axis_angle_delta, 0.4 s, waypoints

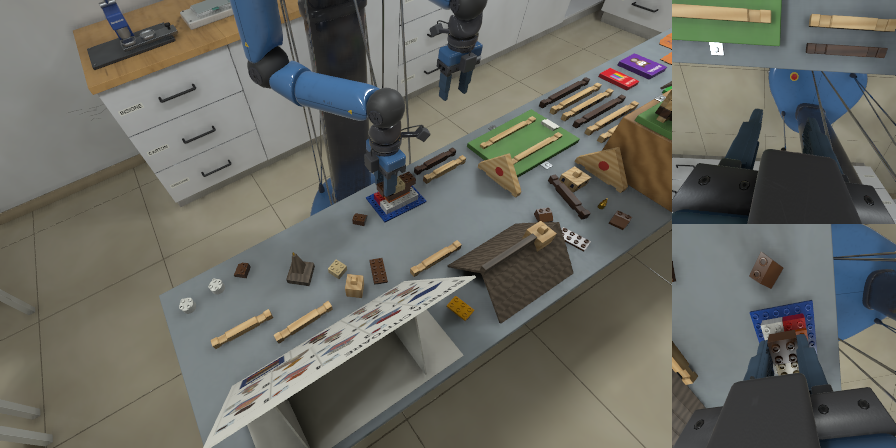R 325 -74 81, 0 0 -100, -100 -7 0, 30. L 165 213 151, 0 0 -100, 0 -100 0, 50. Base. Camera 864 -356 750, -58 15 -80, 39 92 -11

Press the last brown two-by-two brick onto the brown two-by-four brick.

right position: 0.0 0.1 -0.5; rotation: 0.55 -0.83 -0.02 0.1; gripper: 0.0
left position: 0.0 0.0 0.0
base: 0.0 0.0 0.0
